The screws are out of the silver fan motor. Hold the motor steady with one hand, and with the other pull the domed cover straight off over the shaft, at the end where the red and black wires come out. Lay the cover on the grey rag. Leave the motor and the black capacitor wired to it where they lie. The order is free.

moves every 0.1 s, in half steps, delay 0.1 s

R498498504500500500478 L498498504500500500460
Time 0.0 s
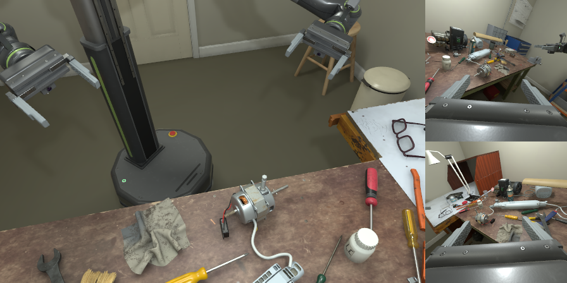C547 R429584355577530443438513423110e324541414 L555600404440519422420476556110e531561483

R504500502498498499500 L497498501499500497460
R513500499499494497500 L495498496498502495460
R529500498498488495500 L490500487498502490500
R548502495496480494500 L488500477498504484460
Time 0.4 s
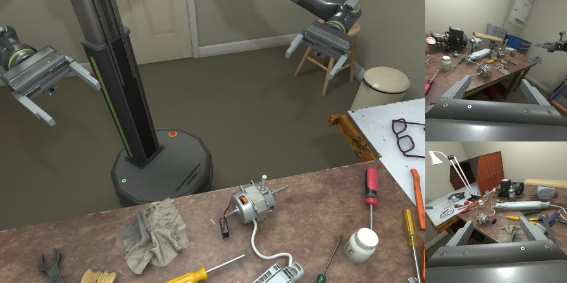C547 R433584355580528446442513420088e326544412 L554600403440520423420481557093e530561482

R562504492494472493500 L486500468496506479460
R574502491492468492500 L483500460494506473460
R576502492494466493500 L480502456493506471469
R575502493493466495500 L479500458493508471500
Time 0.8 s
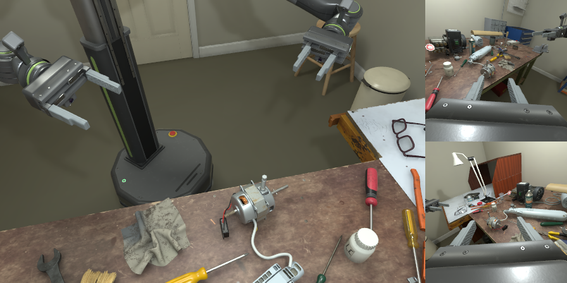C547 R449585352591521465463512408088e334555402 L550601394441529424421498561035e527561477

R573502493494466499500 L481498459493508471500
R574500491493466501500 L481500459493508471500
R573500488494466504500 L481502459493506471500
R571498487493466506500 L482500457495506472500
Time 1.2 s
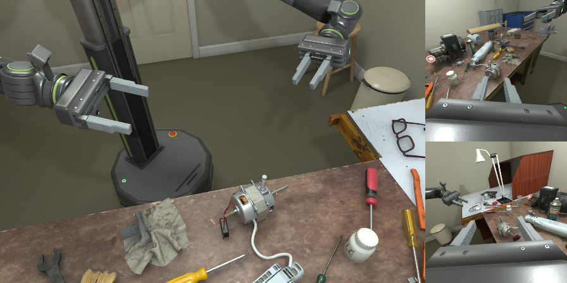C547 R465585349597520489488507401088e347564389 L546601384444538426426518565033e524560471

R570496485492466508500 L482500457495508472500
R567494481493466512500 L483500458493508471500
R564490478494468515500 L481502459493506471500
R563484475493470516500 L481500459494506469500
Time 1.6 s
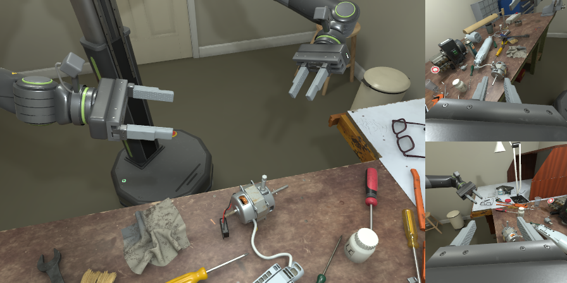C547 R481585344595528513513502401088e364568374 L543602373450546427436537568033e521557465

R560480472492472518500 L481498459493508471500
R556474468493474521500 L483498458493508471500
R551468463494476524500 L483500460495506472500
R545460461492476527500 L481498459495506472500
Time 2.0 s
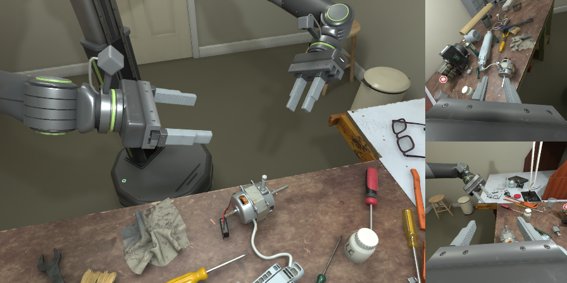C547 R494579336585543530533501406088e385566359 L539603363457554427450553569033e518554458

R537454461492480527500 L484498462494506473500
R526450466493486525500 L485498469495506476500
R518458475496490520500 L486498481496504483500
R511470485498494514500 L491494490497502488500
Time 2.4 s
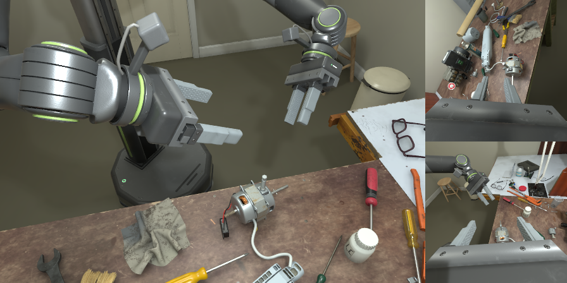C547 R500570328572559538544504410088e403558348 L537603355463558427464563569033e515550453

R504482495499498508500 L494494499
L494494504
L495496507
hold
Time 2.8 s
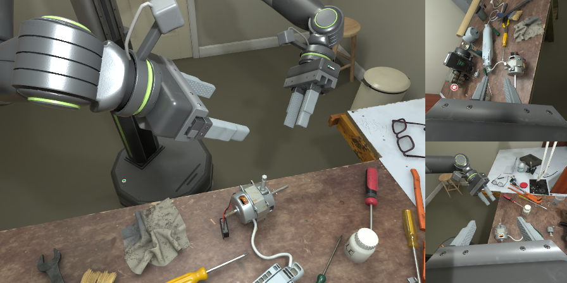C547 R501568327569562538544505411088e405556347 L536603353465558427465564568033e515550452

hold
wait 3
R499496506
hold
hold
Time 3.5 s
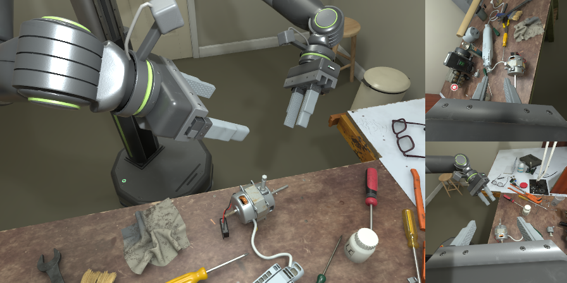C547 R501568327569561538544505411088e405556347 L536603353465558427465564568033e515550452

hold
R500500504
R498504504 Le504496495
R498508504e509510500 L497494507e501508498
R498514504e510518498 L495494507e500520500
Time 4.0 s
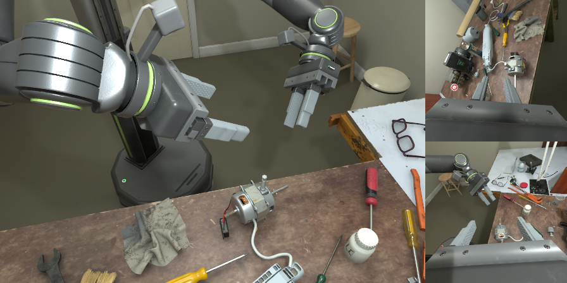C547 R501569327569562538544505411088e405557347 L536603354465559427465564568033e514552452

R499520502e510524498 Le497526501
R499524502e510528498 Le498532499
R500528504e510532498 L498494505e500532500
R500532504e509536500 Le501534498
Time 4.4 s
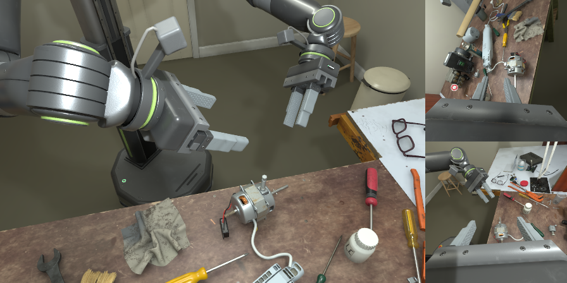C547 R501575327569561538544505411088e405563347 L536603354465559427465564568033e513561454

R498536504e509538500 Le503534497
R498538504e509538500 Le504532495
R498538504e509538500 Le504530495
R498538504e509538500 Le505528493
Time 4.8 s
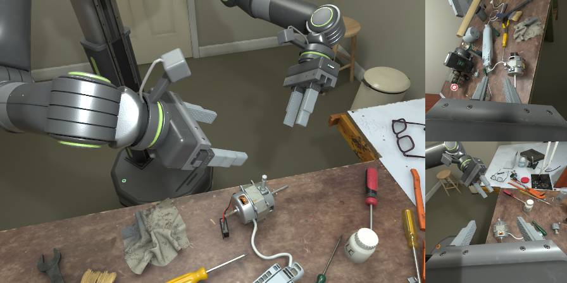C547 R501584327569562538544505411088e405572347 L536603354465559427465564568033e512570454

R499538502e509538500 Le507528494
R499536502e509538500 Le507526494
R498534504e509536500 Le508526492
R498530504e508536497 Le508524492
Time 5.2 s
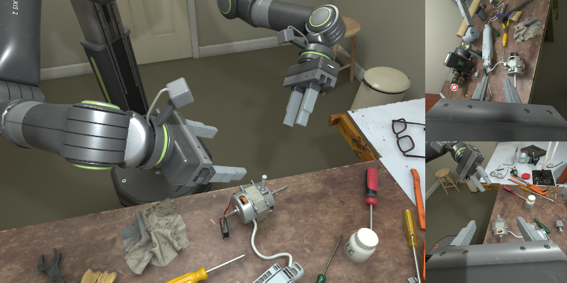C547 R501593327569561538544505411088e405580347 L536603354465559427465564568033e512578454

R498526504e508534497 L498498504e510524493
R500520504e510528498 Le510518493
R500516504e510520498 L498498504e509510495
R499510502e509514500 Le507504494
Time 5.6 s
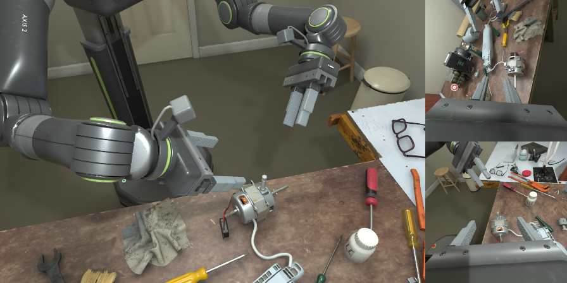C547 R501598327569561538544505411088e405587347 L536603354465559427465564568033e513583453

R499506502
R498500504
hold
L498500504500502500500
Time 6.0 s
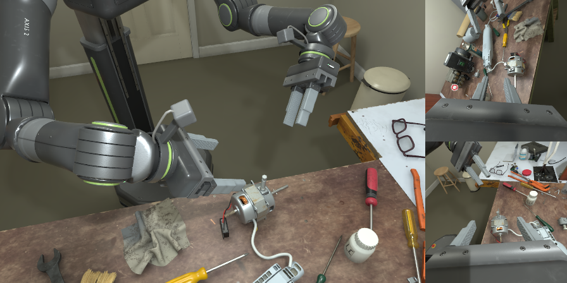C547 R501599327569561538544505411088e405587347 L536603354465559427465564568033e513584453

hold
hold
R499502502 L498502504
R498512504e509514500 L498512504e503508497
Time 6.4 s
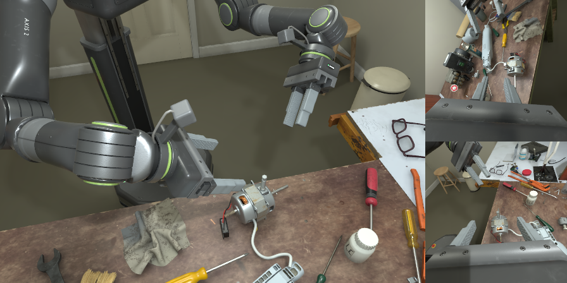C547 R501599327569561538544505411088e405587347 L536603354464559427466564569033e513584453

R498524504e509528500 L498526504e503524497
R501536503e509540500 L498538504e503534497
R501546503e508544501 L498544504e503538499
R498552504e507546503 L498550504e503538499
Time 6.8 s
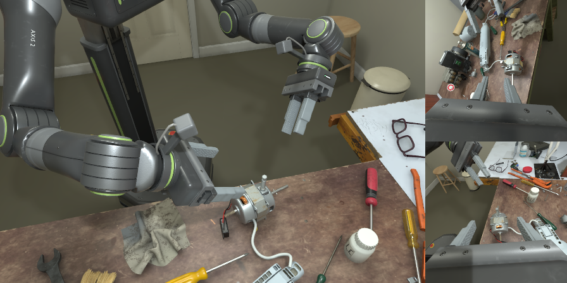C547 R501608327569562538544505411088e406596347 L536611354464559427466564569033e513592453

R498544504e508542501 L498546504e503536497
R499538502e509540500 L498538504e503534497
R499536502e507540499 L498536504e503534497
R498540504e506542501 L498540504e503536497
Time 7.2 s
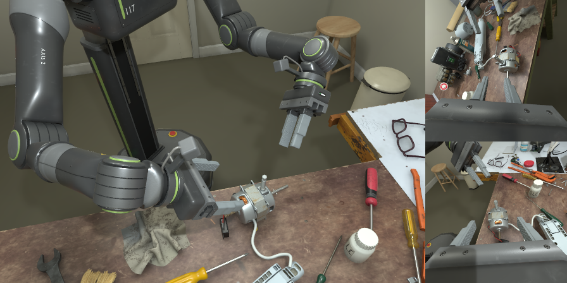C547 R501618327569561538544505411088e406605348 L536621354464559427466564569033e513601453

R498538504e507540499 L498538504e503536497
R499536502e509540500 L498538504e503534497
R499538502e509540500 L498538504e503534497
R498536504e507540499 L501536503e503534497
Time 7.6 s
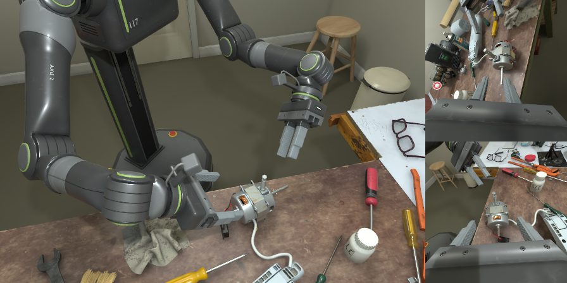C547 R501627327569562538544505411088e406614348 L536631354464559427466564569033e513610453

R498534504e507540499 L501534503e505536498
R499526502e508536497 L498526504e503534497
R501514503e508520497 L498512504e503518497
hold
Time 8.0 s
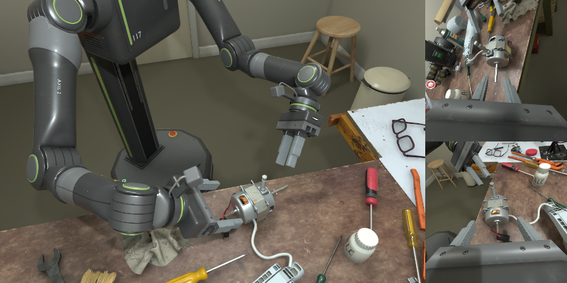C547 R501633327569561538544505411088e406621347 L536637354464559427466564569033e513618453

R498498504
L498500504
hold
hold
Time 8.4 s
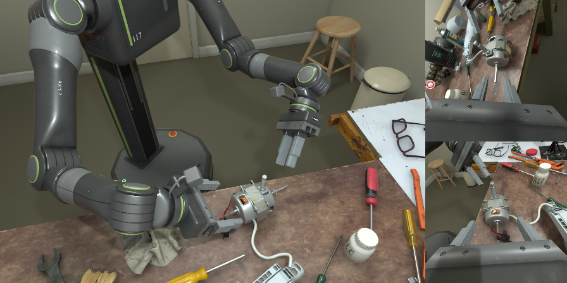C547 R501633327569561538544505411088e406621347 L536637354464559427466564569033e513617453

R506508507 L495506496
R512518512 L493516486
R521532516 L490528472
R529540519 L489534465
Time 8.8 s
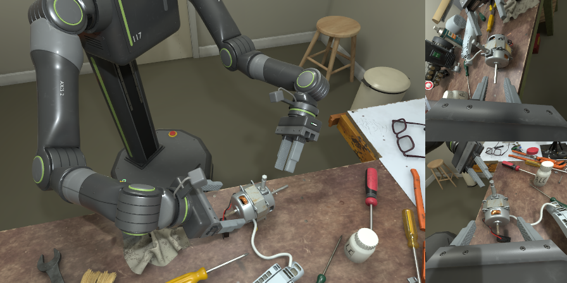C547 R504637329569561538544505411088e408624349 L535640350464559427466564569033e513615451

R528538521 L488532467
R522530519 L490526474
R516520514 L492516483
R509514508 L495510491
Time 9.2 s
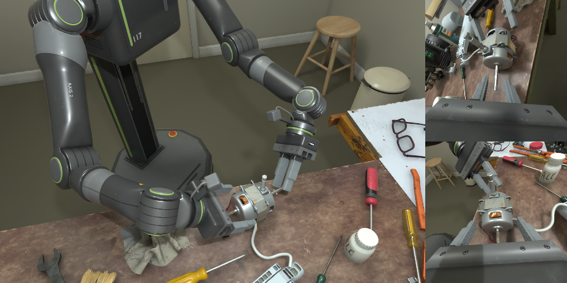C547 R509644332569561538544505411088e413628354 L533647343464559427466564569033e514607446

R504506506 L496504498
hold
hold
R499498502500500500460 L498496505500500500467
R499498502500500500460
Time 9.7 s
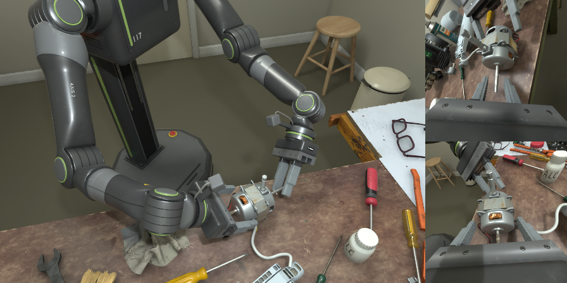C547 R510645333569561538544505411088e414629354 L533648342464559427466564569033e515604444

R499498502500500500460
hold
R499498502500500500460 L497496507
R499498506500500500490
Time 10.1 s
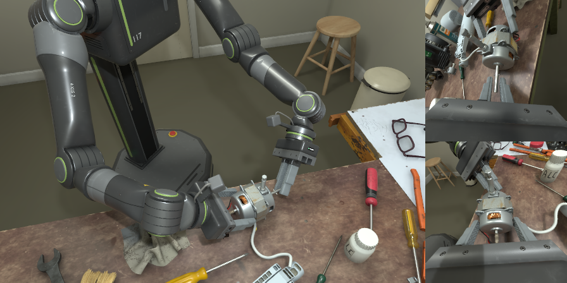C547 R510646333569561538544505410072e414629354 L533648342464559428466564569008e515604444

R498498505500500500490
R498498504500500500490
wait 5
R497498503 L499496508
R493498501
R487498499 L502496510
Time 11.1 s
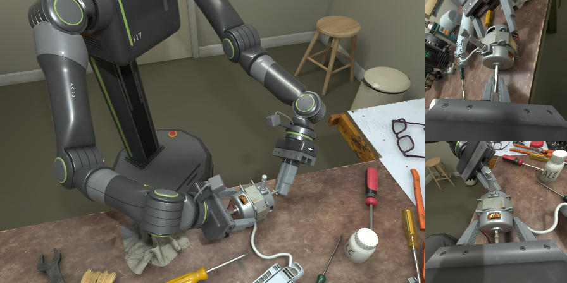C547 R510646333569561538544505411072e414629354 L533648342464559428467564569007e515604444

R484498497 L504496511
R478498495 L508496512
R483498495 L508494512
R488498497 L510494513
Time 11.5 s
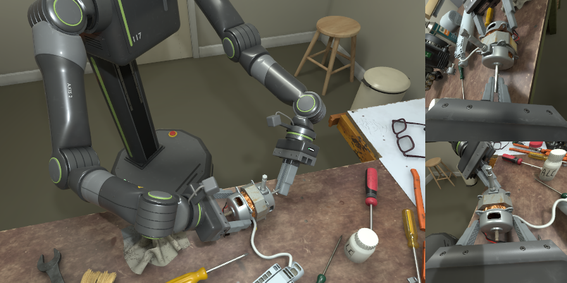C547 R506646331569561538544505410072e411628353 L533648342464559428466564569007e515603444

R487498499 L510494513
R487498499 L510494513
R488498497 L509494510
R488498497 L509494510
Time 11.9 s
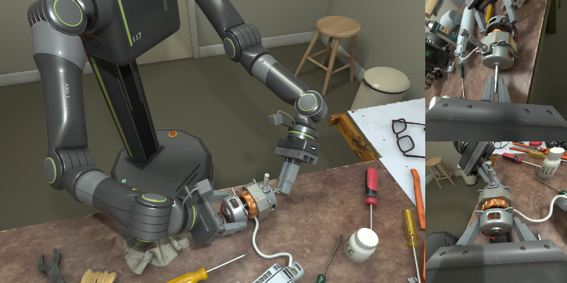C547 R504646330569561538544505411072e409628353 L535648343464559428466564569007e516603445

R490498498
R492498499
R494498499 L501494507
hold
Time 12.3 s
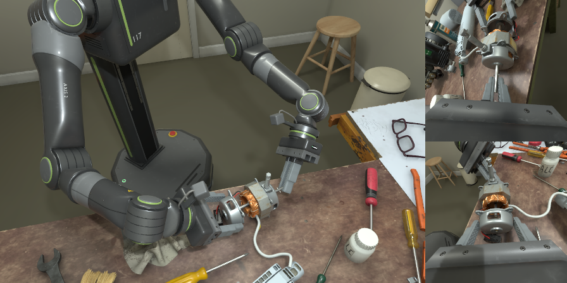C547 R503646329569561538544506410072e407627352 L535648343464559428467564569007e516602445

hold
hold
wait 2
R499494502
hold
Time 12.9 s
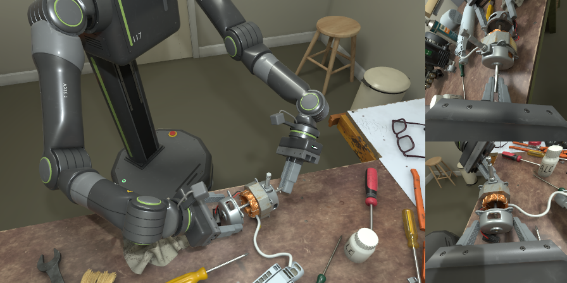C547 R502645329569561538544506410072e407627352 L535648343464559428467564569007e517602445

hold
hold
hold
R498490499
R497482497 L501494507498498499531
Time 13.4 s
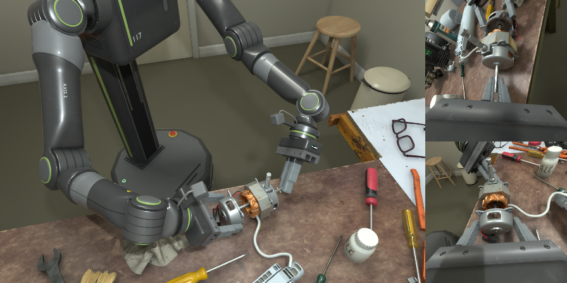C547 R502645329569561538544506410072e407627352 L535648343464559428467564569007e517602445

R498476495
R496474494
R483478488 L499496508
R470480485
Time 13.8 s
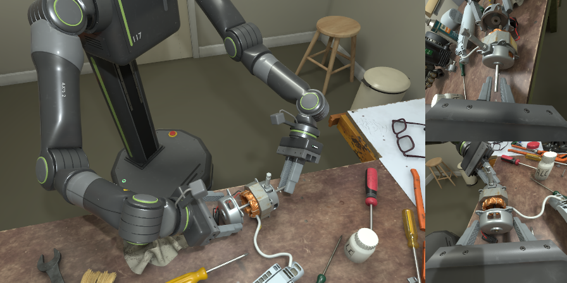C547 R502640327569561538544505411072e406624349 L536648343465559427466564569032e516604445

R460472482493496501500
R456462485488490503500
R461470494481484505500
R469484502473480506500 L499496508
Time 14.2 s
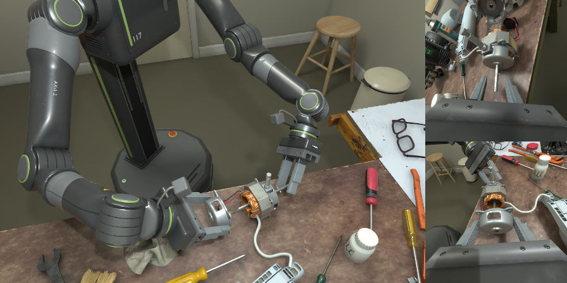C547 R493635323566565537549501413072e399618345 L536648343465559427466565569038e516604445

R474492504471478507500 L499490513
R476492505471476507500 L502482520
R476494505471476507500 L505472533
R477496503471478507500 L508464543
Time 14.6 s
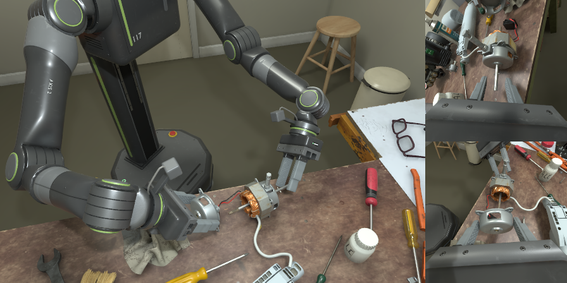C547 R487633323556576532563485424072e398616343 L537645346465559427466564569038e515610449

R477496503473478508500 L509458550
R477496503473478508500 L511454550
R475498502471478507500 L511456549
R475498502471476507500 L509460543
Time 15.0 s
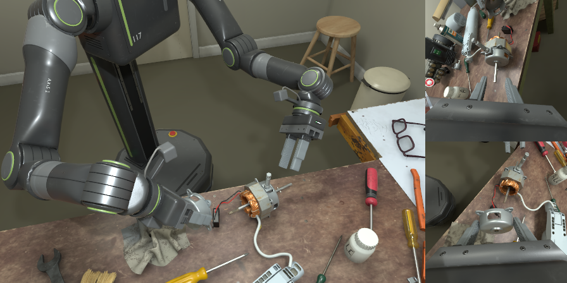C547 R482633323547585523576474441072e396615343 L539636356465559427466565568038e515618455

R477498503471476507500 L505470533
R477500503471478507500 L504482521
R476500500471478507500 L501490512
R476500500471478507500
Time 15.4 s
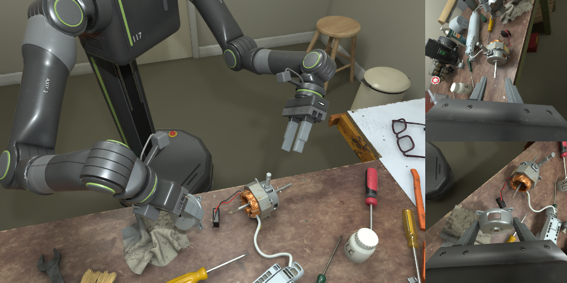C547 R477633323539591511586467462072e394615343 L541631362465559427466564569038e516620457

R478500501473478508500
R478500501473478508500
R478502501471478507500
R478502501471476507500
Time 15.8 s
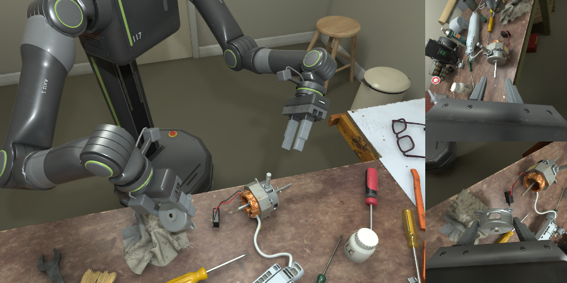C547 R472634323533594497593467485072e391616344 L541631362465559427466564569038e516620457

R478502501471476507500
R478502501471478507500
R480502502471478507500
R480504502471478507500
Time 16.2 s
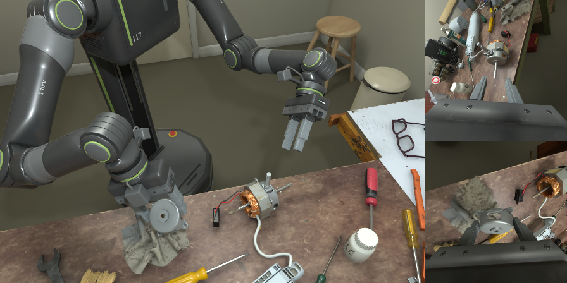C547 R467635323530593481595471509072e387617347 L541631362465559427466564569038e516620457

R480506502471478507500
R478504501471478507500
R480504502471478507500
R480506502471476507500
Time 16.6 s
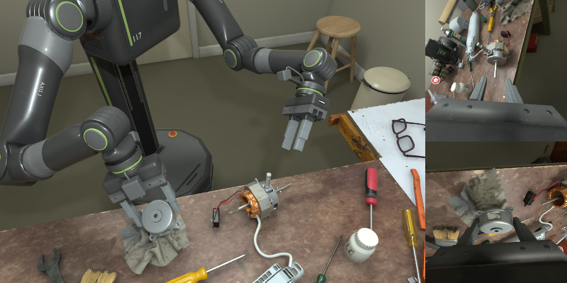C547 R463636322530589466593481531072e381620351 L541631362465559427466564569038e516620457

R480508502473476508500
R480512500473478508500
R482524501473480506500
R486536503477484503500
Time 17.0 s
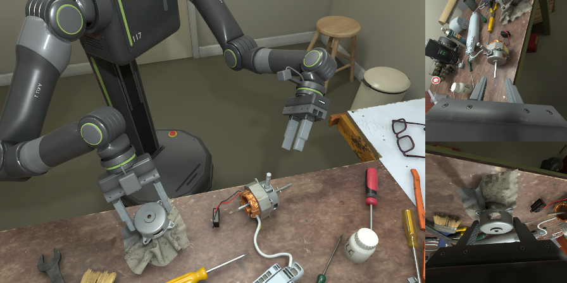C547 R459639322532582453587494550072e373624357 L541631362465559427466564569038e516620457

R490544502487490501500
R497544503
R499534502
R499522502
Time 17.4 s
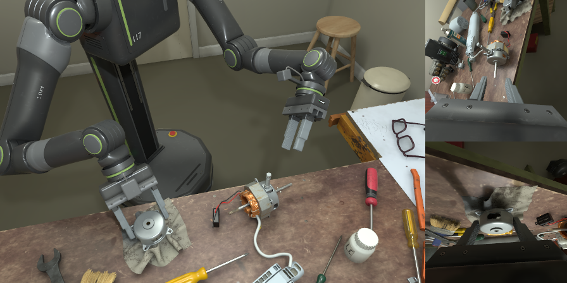C547 R457649322534579449583500555072e371631366 L541631362465559427466564569038e516620457

R499510502
R498502504
hold
hold
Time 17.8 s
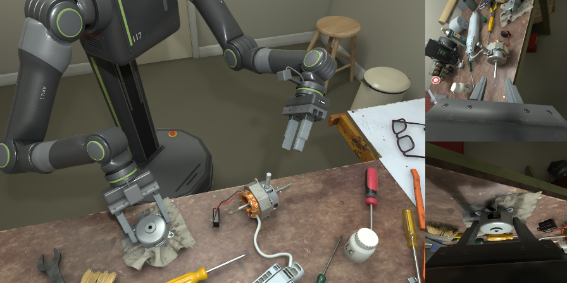C547 R457652322534579449583500555072e371632367 L541631362465559427466564569038e516620457

hold
hold
L498496504
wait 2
L500498504
hold
L498498504
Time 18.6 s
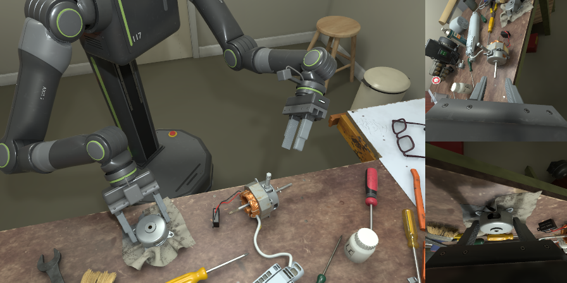C547 R457652322534579449583499555072e371632367 L541631362465559427466564569038e516620457

R499498502499500502521
hold
hold
hold
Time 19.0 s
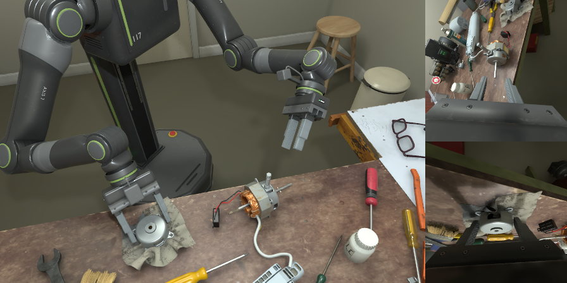C547 R457652322534579449583500555089e371632367 L541631362465559427466564569038e516620457

hold
hold
R501492503
R501484503
R498468504
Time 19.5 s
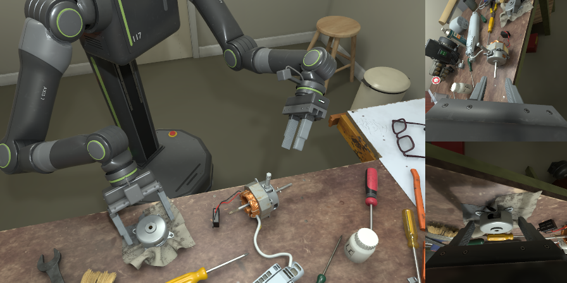C547 R457651322534579449583500555093e372631366 L541631362465559427466564569038e516620457

R495450507
R493434512
R490420518
R488418519
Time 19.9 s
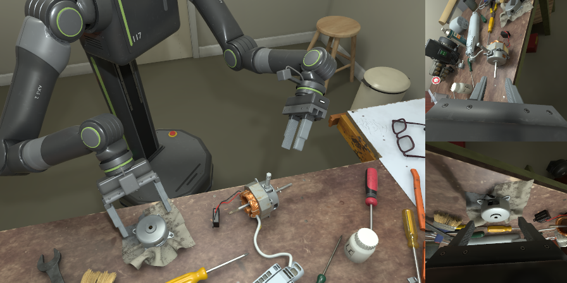C547 R456639324534579448584500555093e370621356 L541631362465559427466564569038e516620457

R488428519
R491444516
R495464511
R498480505
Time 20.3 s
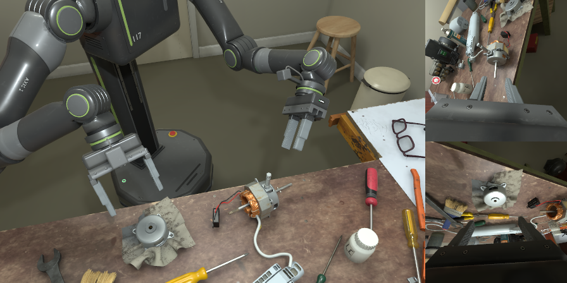C547 R454625327534579448584500555093e368607347 L541631362465559427466565568038e516620457

hold
hold
hold
hold
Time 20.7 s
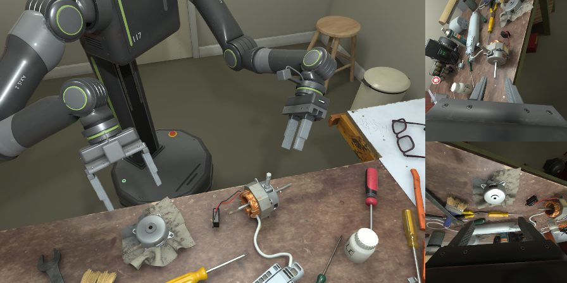C547 R454624327534579449583500555093e368605347 L541631362465559427466564569038e516620457

hold
hold
hold
hold
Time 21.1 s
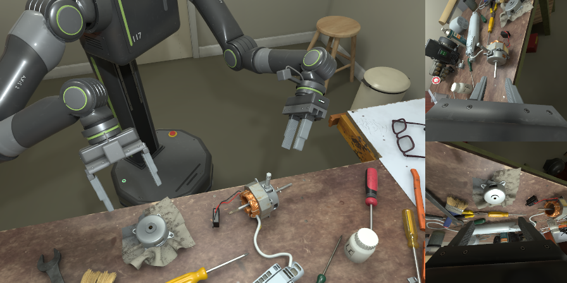C547 R454624327534579449583500555093e368606347 L541631362465559427466564569038e516620457

hold
hold
